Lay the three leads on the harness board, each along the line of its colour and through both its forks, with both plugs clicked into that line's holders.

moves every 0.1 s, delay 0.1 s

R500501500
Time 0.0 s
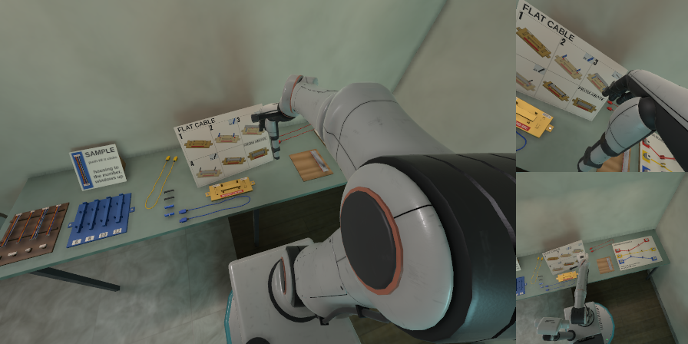C552 R513627389500600499472501596136t521485675i530648677m506649678r482650673l460647646e531531262

Ri499500500m500498500
Ri497500500m500473498r500485502l500497502
Ri494500500m501437479r501441491l502469509
Ri493500499m502423446r502416458l509424494
Rm503445439r503430424l511414454
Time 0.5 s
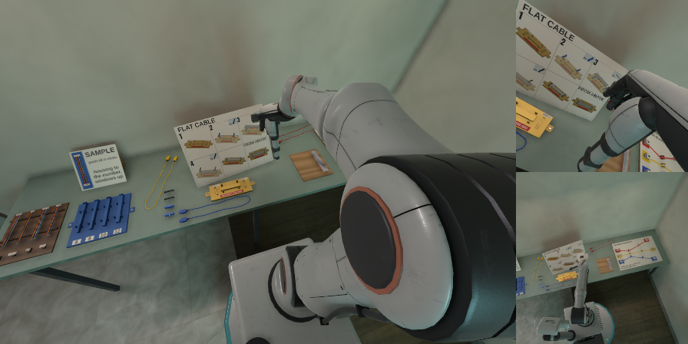C552 R513627389500600499472501596110t521484675i524647677m507585654r483589661l464609655e531531262

Rm502477457r501468434l507445436
Rr501494466l501486451
Rm500498491r501500492l499502478
Ri499501500m500500493r501500497l501501492
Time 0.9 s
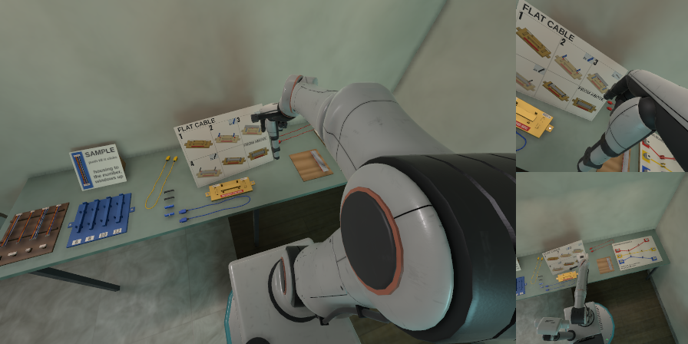C552 R513627389500600499472501596097t521484675i522643678m509562612r485557596l469555591e531531262

R498504502500500502500t500506501i500496500l501500495
R494508505501499505500t500511501i500490500l501500498
R489514508502498507500t500513501i500488500
R486518511502499509500t500513500i500489500
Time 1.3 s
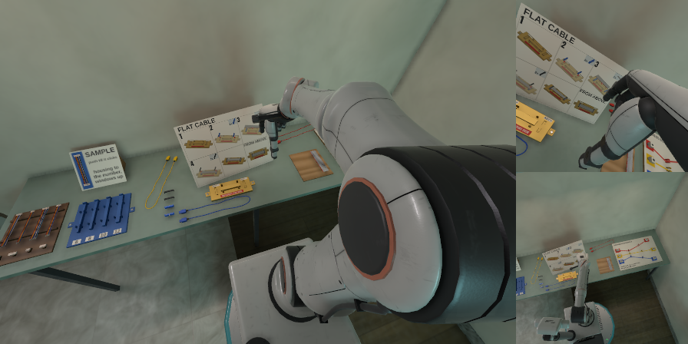C552 R510629391495600500470498596084t522493676i522635678m509562605r486557594l470555585e531530264

R484519512503500510500t500512500i500488500
R484519513504500509500t500512500i500488500
R483519512504500508500t500513500i500489500
R483520512504501507500t500512500i500488495
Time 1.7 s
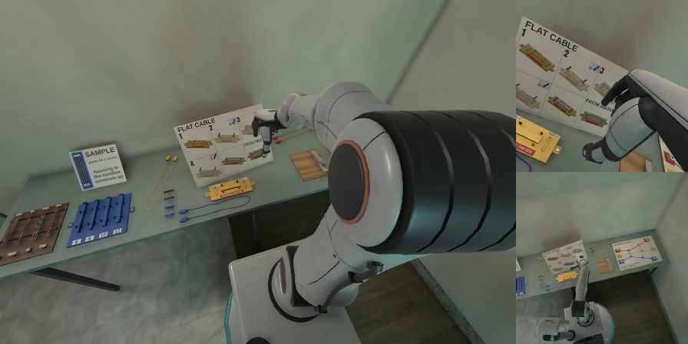C552 R502637397483598504470491595061t522508677i522620678m509562605r486557594l470555585e530530272

R482520512504502506500t500510499i500488488
R482519513503502504500t500509494i501488481
R484516511503502503500t500510487i502489484
R487512508t501508485i502490491
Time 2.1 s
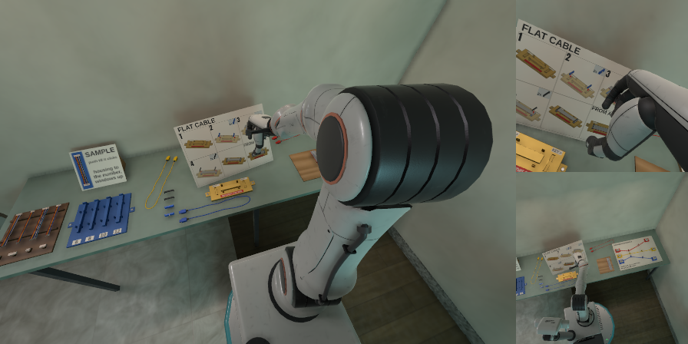C552 R494645402476597508473486595038t522523673i522603662m509562605r486557594l470555585e530531282

R492508504502501501500t500503491i502490497
Rt501506490i501494499
Rt501510493i500495500
R500500500t502511495i500497500
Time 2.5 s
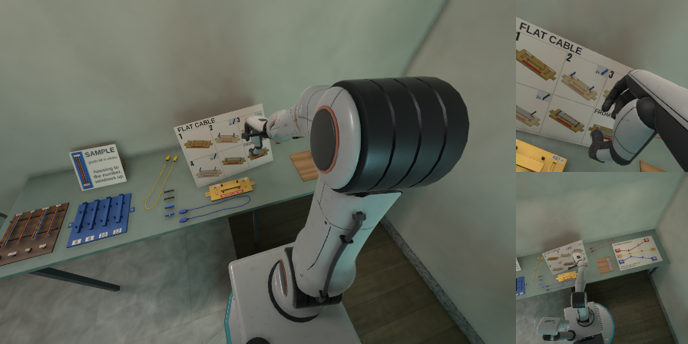C552 R491648404475596510474483595024t523531658i525593656m509562605r486557594l470555585e529531286

Rt501508498
hold
B500498500
Rt500501500 B501491500
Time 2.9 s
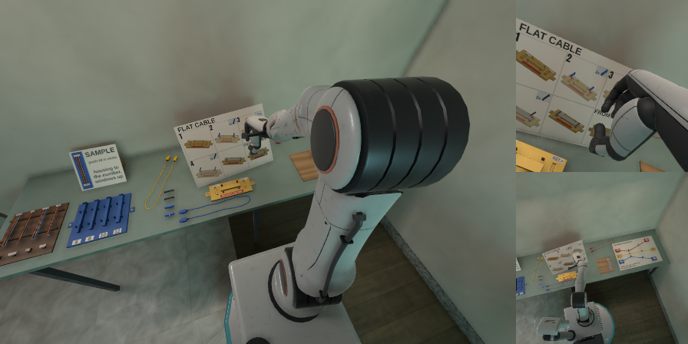C552 R492648404475596510474483595014t524541654i525591657m509562605r486557594l470555585e529531286

B503481500
Rt500502500 B504470500
Rt500500499i500497499l500500499 B505461500
Rt500501500i500499500 B506453500
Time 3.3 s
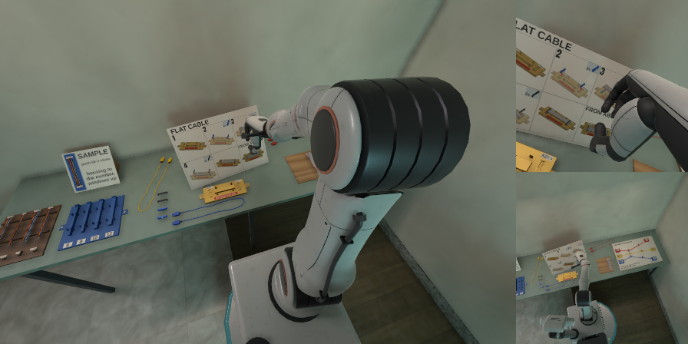C551 R492645405475596511475483595012t524543654i525591657m509562605r486557594l470555585e528529285

Rt501502500i501497499 B507446500
Rt501501501i500501500l501500500 B508441499
B508437499
Ri499501500 B508434500
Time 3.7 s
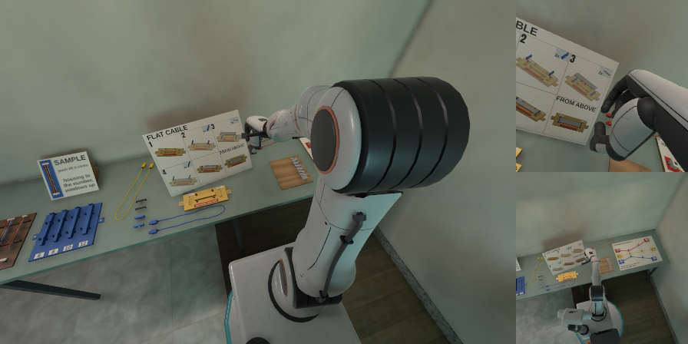C552 R494648407475596510474483595010t525544655i525589656m509562605r486557594l470555584e529531287

B508434500
B508437500
B508439500
B508443500
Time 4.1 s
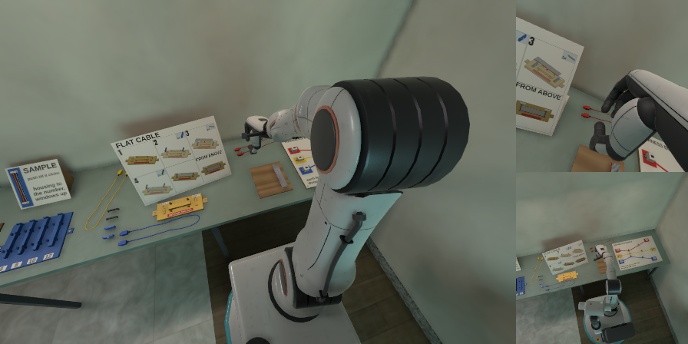C551 R492646407475596510474483595011t525544655i525590656m509562605r486557594l470555584e526530287

B507450500
B506458500
B504468499
B503477499
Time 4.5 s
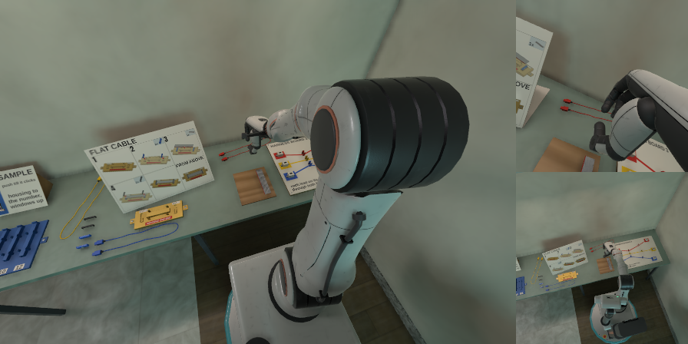C552 R493647405475596510474483595011t525544655i525590656m509562605r486557594l470555584e530531286

B501487500
hold
hold
hold
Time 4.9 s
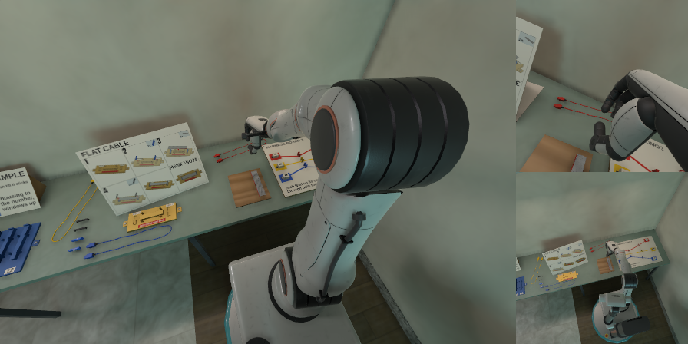C552 R489650402475596510474483595011t525544655i525590656m509562605r486557594l470555584e527533284

hold
R490509507498498500500
R478517515496495500500
R468524521494493500500
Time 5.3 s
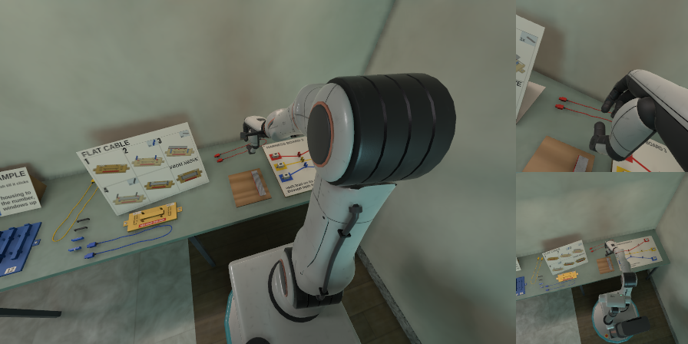C552 R485653406475597506471486595011t525544655i525590656m509562605r486557594l470555584e526535291

R464527525494493500500
R460530527494493499500
R459530527495493499500
R460530526496494499500
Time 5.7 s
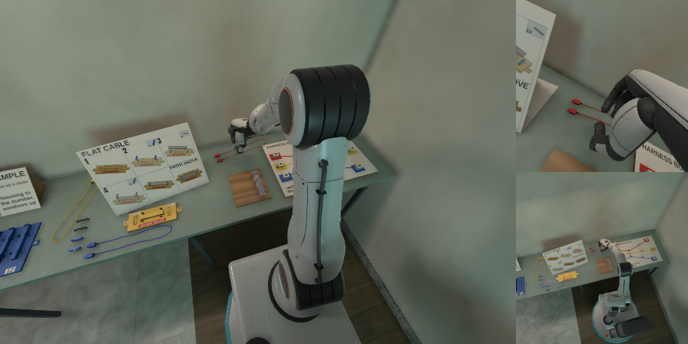C552 R471665415476597494461496592011t525544655i525590656m509562605r486557594l470555584e521541307

R464531523497495499500
R476529515499497500500
R488525508
R497514503
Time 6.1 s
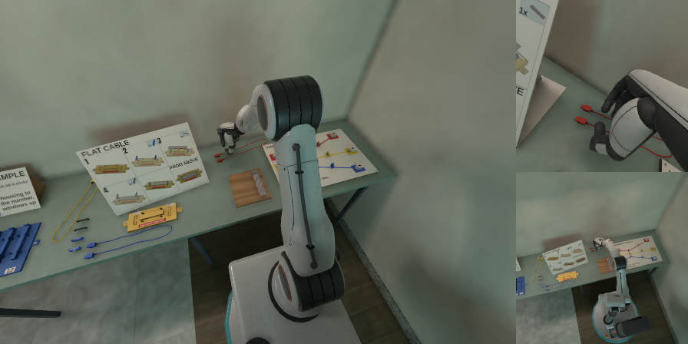C552 R458679422479597487455501589011t525544655i525590656m509562605r486557594l470555584e513554326

R500504500
hold
hold
R496513500500499500500
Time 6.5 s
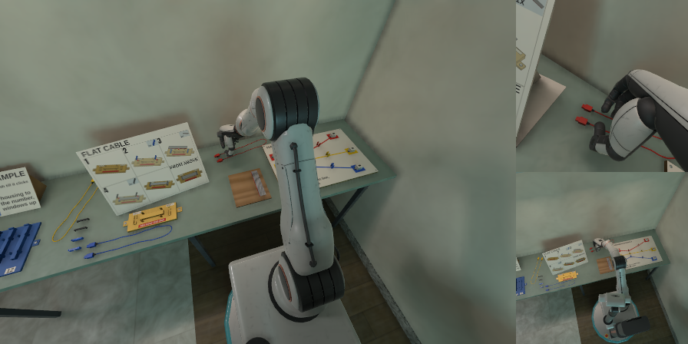C552 R457680423478597489455500589011t525544655i525590656m509562605r486557594l470555584e513554326

R492526500500498500500
R490531499501498500500
R492525500
R495519500501499500500
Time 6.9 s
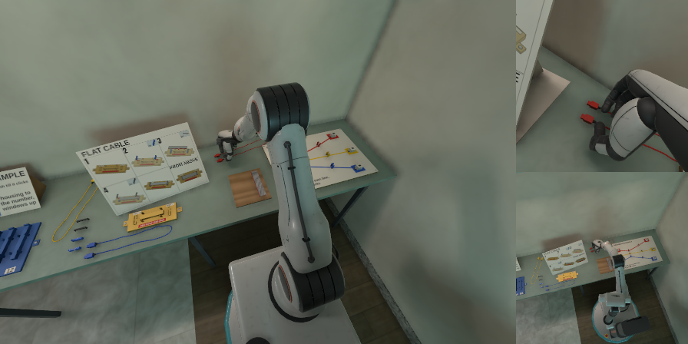C552 R454690423478597488453500588011t525544655i525590656m509562605r486557594l470555584e511558330

R498514500
R500508499500500501500
hold
hold
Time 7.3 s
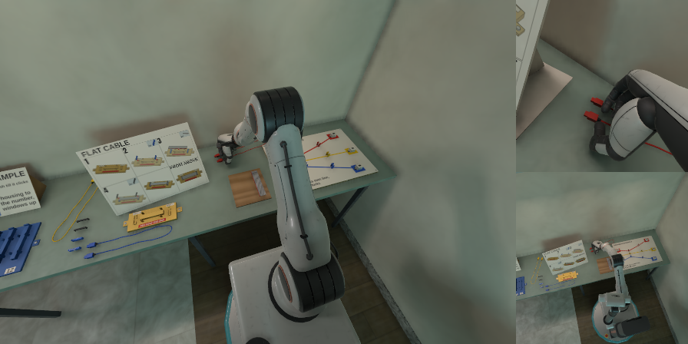C552 R453695423478597488452500588011t525544655i525590656m509562605r486557594l470555584e509562333

hold
R501502500
R500503500
R500504500
R500505499
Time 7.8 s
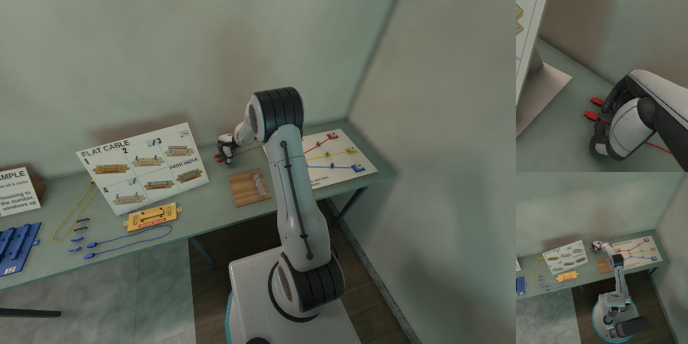C552 R453695423478597488452500588011t525544655i525590656m509562605r486557594l470555584e509562334

R501505499
R501504499
R500504500
R500505500
